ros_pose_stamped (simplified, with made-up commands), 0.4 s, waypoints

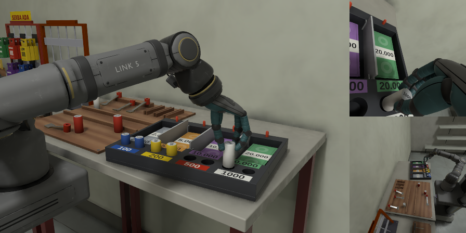R 307 -385 82, 1 0 -100, 79 -61 1, 16, tips 11 28 106, 20 56 107, 3 57 107. Base. Camera -234 -670 324, 76 59 -29, 61 -79 -1
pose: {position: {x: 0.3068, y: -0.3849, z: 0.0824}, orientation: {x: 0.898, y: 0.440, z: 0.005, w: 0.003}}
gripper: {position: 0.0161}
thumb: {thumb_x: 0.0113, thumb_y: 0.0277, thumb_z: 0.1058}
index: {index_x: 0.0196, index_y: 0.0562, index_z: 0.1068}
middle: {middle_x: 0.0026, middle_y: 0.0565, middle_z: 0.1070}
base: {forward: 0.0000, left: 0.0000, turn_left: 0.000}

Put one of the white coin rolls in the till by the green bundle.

pose: {position: {x: 0.3080, y: -0.3835, z: 0.0775}, orientation: {x: 0.898, y: 0.440, z: 0.005, w: 0.003}}
gripper: {position: 0.0012}
thumb: {thumb_x: 0.0115, thumb_y: 0.0399, thumb_z: 0.1026}
index: {index_x: 0.0188, index_y: 0.0507, index_z: 0.1057}
middle: {middle_x: 0.0031, middle_y: 0.0500, middle_z: 0.1049}
base: {forward: -0.0001, left: -0.0001, turn_left: 0.000}
